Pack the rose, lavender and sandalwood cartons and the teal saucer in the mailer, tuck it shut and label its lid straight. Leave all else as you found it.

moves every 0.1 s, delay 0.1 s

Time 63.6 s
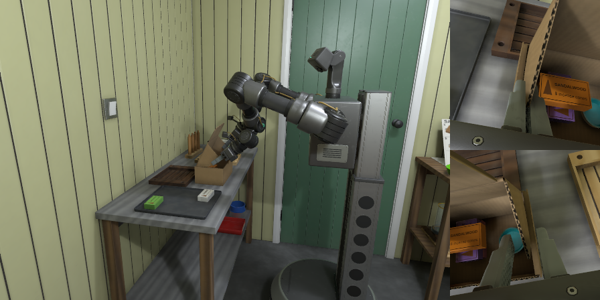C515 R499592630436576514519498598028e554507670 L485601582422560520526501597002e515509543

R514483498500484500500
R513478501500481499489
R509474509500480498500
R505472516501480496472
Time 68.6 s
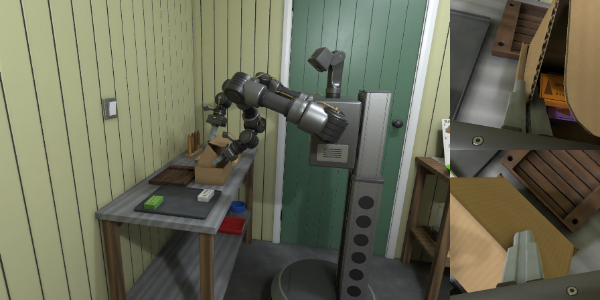C515 R482578614469590470431500572000e554507670 L485601582422560520526502597002e515509544

hold
hold
L500500500500500500500
hold
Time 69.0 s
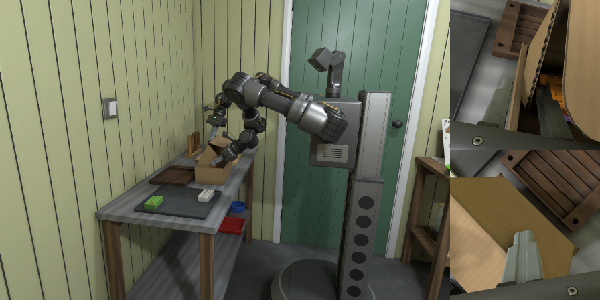C515 R482579614470591471431500572000e554507670 L485600582422559520526501597030e515509543

L501500500500501500500
L503498500500504499500
L505496499499509499500
L507494497499513498500
L510493496499517498500
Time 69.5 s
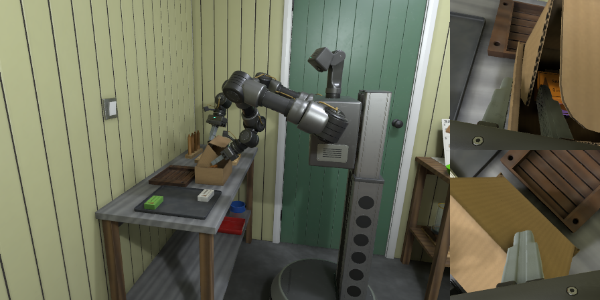C515 R482579614470591470430500572000e554507670 L487599582425560526534502594030e514508539

L512491496499519497500
L514489496498519497500
L517487496498519496500
L522485495499518494500e499501436
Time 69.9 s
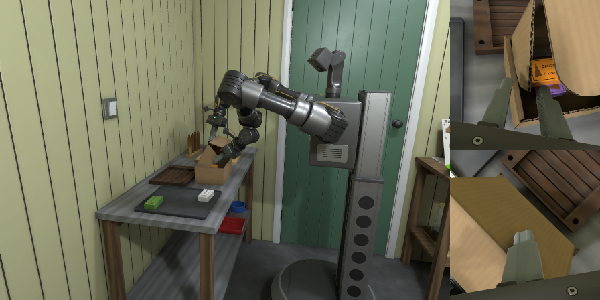C515 R482579614470591471431500572000e554507670 L492595580436564542557502582030e508508516

L531480491501514489500e507489446
R502501500 L539476490502509484487e513480458
R506503499499501499500 L536475498502505481500
R510506498498503498500 L526477511501504481470
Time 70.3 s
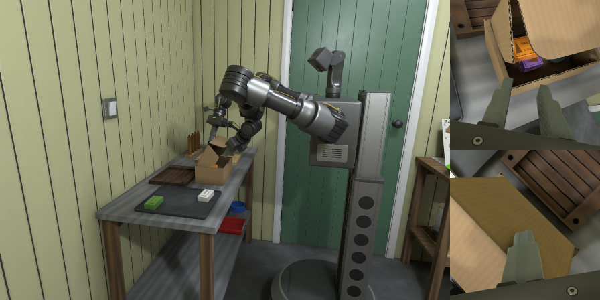C515 R482579614470591471431500572000e554507670 L505587577456572553569490571026e511504495

R511508498497504498500 L510481529501504481500
R510509499497505498500 L498486540501503483500
R507507500 L491494537501502488500
L490501527501501493500
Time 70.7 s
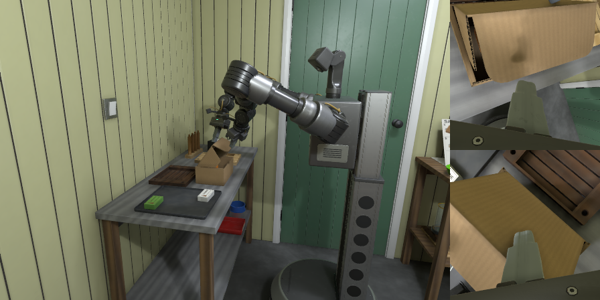C515 R486582613470590469435505576000e555509673 L508580589477580555568473568000e513500493

R501501500 L494503514501501496500
hold
L500499500500500500500
hold
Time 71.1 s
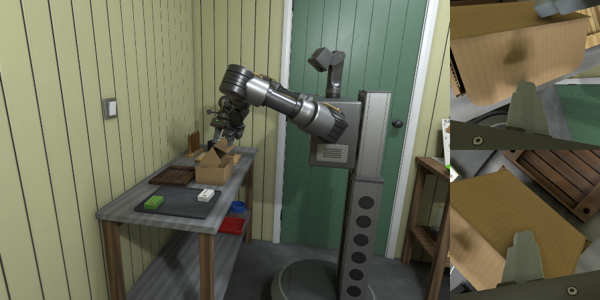C515 R487582613470590469435505576000e555509674 L506581594481581556567469567000e511503498

L500500500
hold
hold
R499501500 L500501499e501498501
R499502500 Le501498501
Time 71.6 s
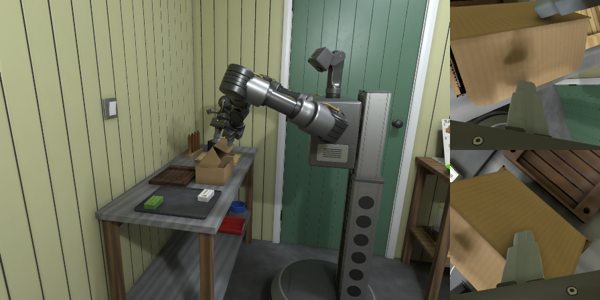C515 R487582613470590469435505576000e555509674 L506581594481581556567469567000e511502498

hold
hold
R500501500500501499500 L494507501500501500500
R501501500500503499500 L490513501500502500500
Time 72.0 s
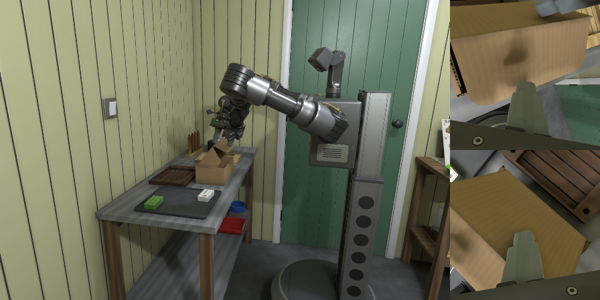C515 R486582613470590469435505576000e555509674 L506581594481581556567469567000e511502498

R503503500500503499500 L492517500501501501500
R505505499499503499500 L498517499503499502500
R507507498498503499500 L500517500503498503500
R507507498498504499500 L499517500503499503500
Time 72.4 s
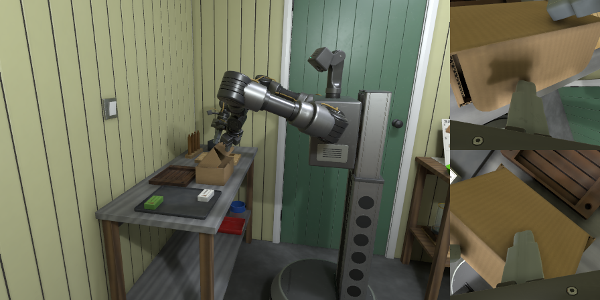C515 R488584613470590469439507579000e555510674 L503588594480579558568469566000e508508497

R507507499498504499500 L497518501503499503500
R506507499498504498500 L496517501503498503500e495516500
R506508498498504498500 L496516501503498504500e495516500
R507508498498503499500 L497514501504498504500e496516499
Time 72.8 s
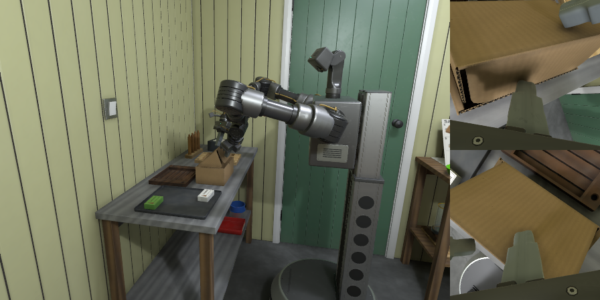C515 R491587612470590468444510582000e555512677 L502595594475575561568469566000e506515497

R506508498498503499500 L498513501504498503500
R506508499498504498500 L500512500503499503500
R505507499 L501509500
R505507499 L503508498
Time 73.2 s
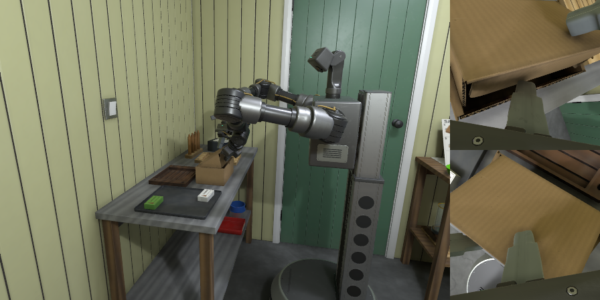C515 R493590612470590467448513585000e555515679 L502600594470571564569469566000e505522496

R506509499 L507500493
R506511499 L511492484
R506513499500501500500 L508483473
R506514499 L503478465
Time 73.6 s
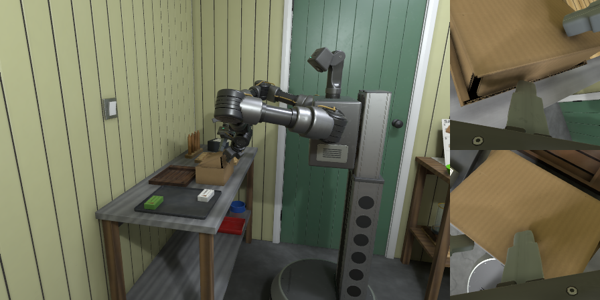C515 R495593611470590467448514585000e555517680 L505599590470571564569469566000e505522493

R506516498e499506501 L497476462e516483455
R505516499 L494476464e518485456
R504515499 L495481472500500500500e516490464
R503514500 L496487480e512495474
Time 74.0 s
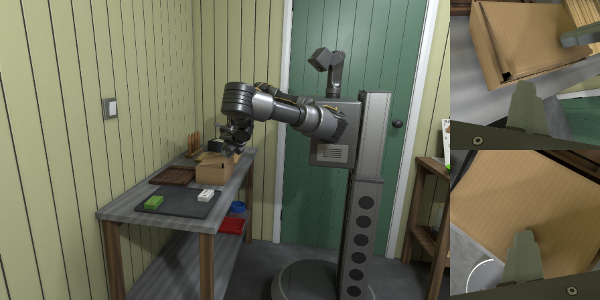C515 R497600611470590468449514585000e555520680 L504589575470571564569469566000e511516476

R502512500 L498493490e507497487
R501510500 Le503497495
R501508501 L500500500
R501506501
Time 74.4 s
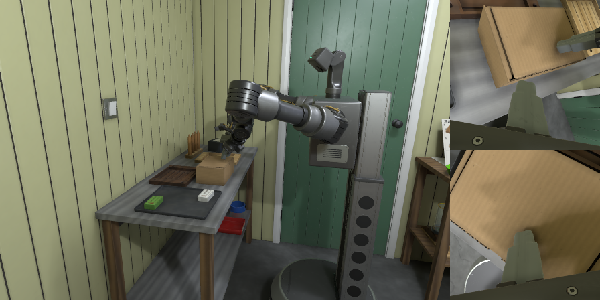C515 R498604610470590467449514585000e554523681 L503587571470571564569469566000e514514469

R501504500
R500503500 L500500500
hold
R500502500
hold
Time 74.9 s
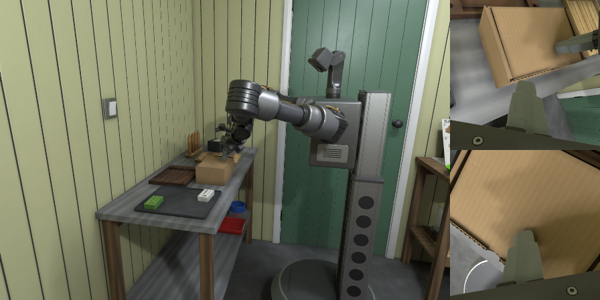C515 R498605611470590468449513585000e554524681 L503587571470571564569469566000e514514469

hold
R500489500 L492501504497503500500
R501478501499501499500 L484503507494506500500
R501474508497506500500 L477504511492509500500
R503479516494511501500 L471505513490511500500
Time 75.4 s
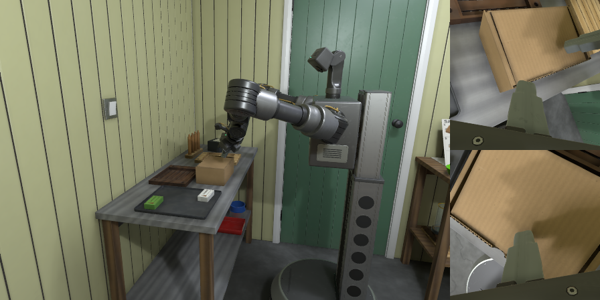C515 R498600611470590467450515585000e555522681 L499588573474574562572473564000e514514471

R504489521492515501500 L468505515488513501500
R503497523491517500500 L467505516487514501500e492489537
R503502523491517500500 L468505515488513501500e493489540
R504502522491517501500 L469504513489512501500
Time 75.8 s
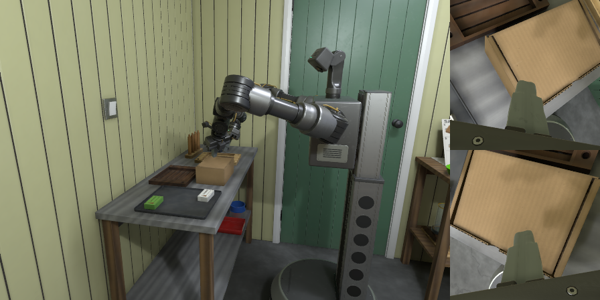C515 R499596620462585465470524592000e561522691 L485590579484584552583483552000e510511483

R504501522491517501500 L476503509491509501500
R504501522490517501513 L483502507494507501500
R504502523491517500500 L491501504
R505502523491517500516 L497501501499501500500
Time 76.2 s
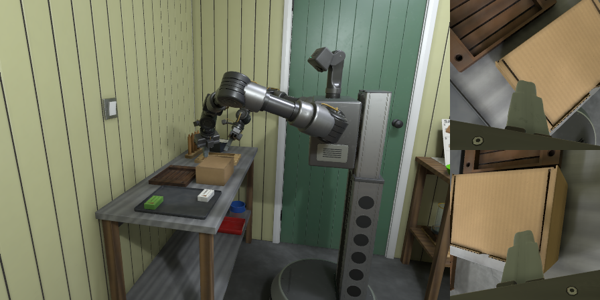C515 R501597629452580464492537593000e570527701 L476591583490589544590489543000e508509497

R504501522491517501500 L500500499
R504501522491516501500e521508517
R504502524491517500500
R504502525491517500505
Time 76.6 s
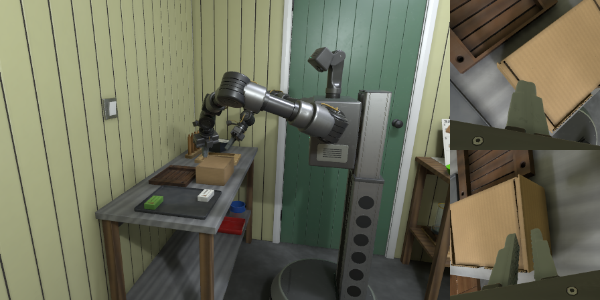C515 R503597639443575467514548586016e578532709 L476591583490589544590489543000e508509498

R505502526491517501500
R505502527491517501500
R505503529491517501500
R504502529491516501504
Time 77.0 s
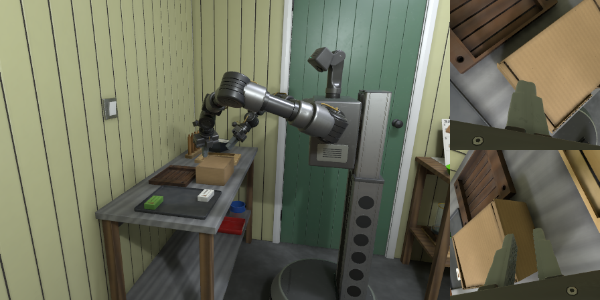C515 R505598650435571473534559573021e588536715 L476591583490589544590489543000e508509498

R505503532492517500500
R505503534492517500500e524503510
R505503536491517501500
R505503537491517501500
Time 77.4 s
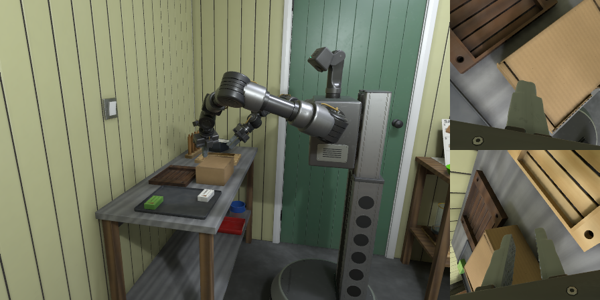C515 R506600664429568481549568555025e598539720 L476591583490589544590489543000e508509498

R506504540491517501500
R506504542491517501503
R506505544491517500500
R506505546491517500500
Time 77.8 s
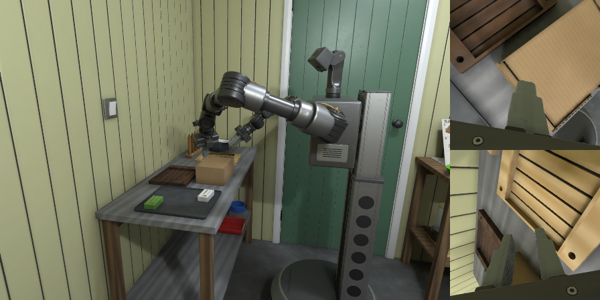C515 R509601680425565490559574532025e609542724 L476591583490589544590489543000e508509498

R507505549491517501500
R507505551492517501500e523500504
R507505553491517501500
R507505553491517500500
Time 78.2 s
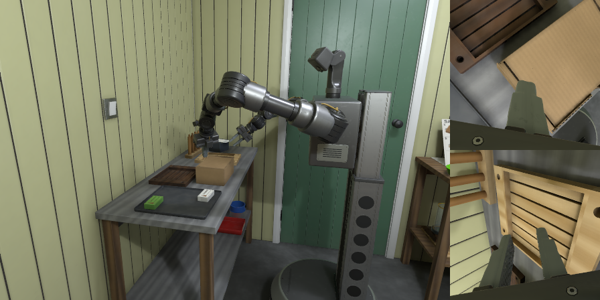C515 R511603701423564500564577507028e620544726 L476591583490589544590489543000e508509498

R508506554491517500500
R507506554492517501500
R508507552492517501500
R507505548492516500500
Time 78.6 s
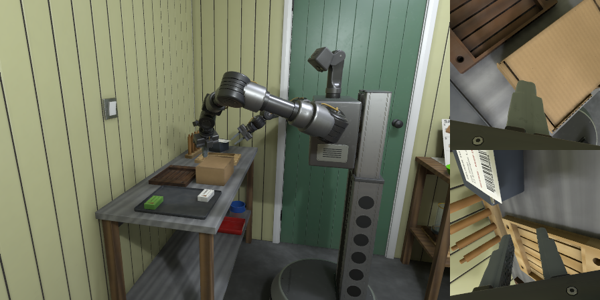C515 R514606723424564511562577481028e627545727 L476591583490589544590489543000e508509498

R506504539493513500500
R504503528496509500500
R502501515498505500500
hold
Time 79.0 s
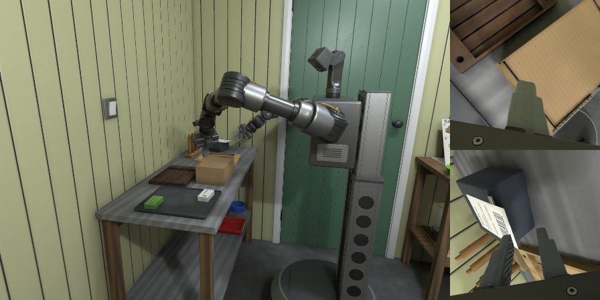C515 R516608738426565518557574465028e628546727 L476591583490589544590489543000e508509498

hold
hold
hold
R491502504
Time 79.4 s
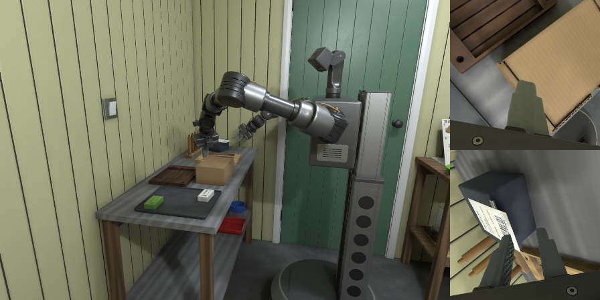C515 R516608739426565518557574464028e628546727 L476591583490589544590489543000e508509498

R482504507500499500500
R477505507e477500498
R478503506e477500497
R482498505e483498498
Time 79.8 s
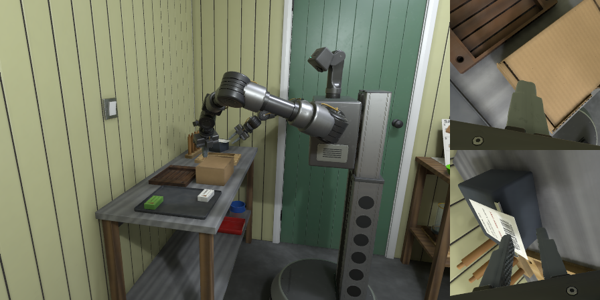C515 R509609741426565517557574465028e622546726 L476592583490589544590489543000e508509498

R486494503
R492489503
R496487501
R499491501
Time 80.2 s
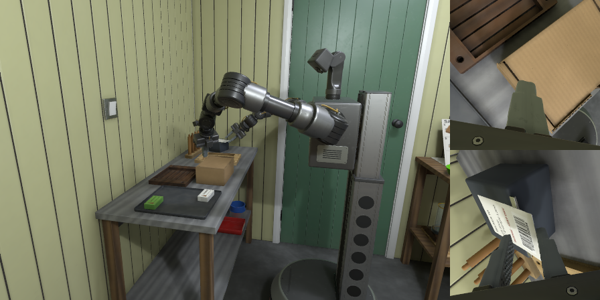C515 R504606742426565517557574465028e616545725 L476591583490589544590489543000e508509498

hold
hold
R500500500500500501472
hold
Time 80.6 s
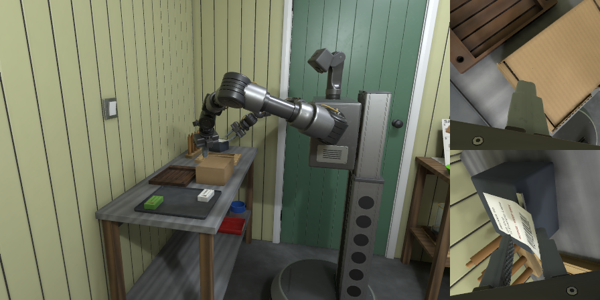C515 R504605743426565517557574465028e616545725 L476591583490589544590489543000e508509498

hold
hold
R498502502
hold
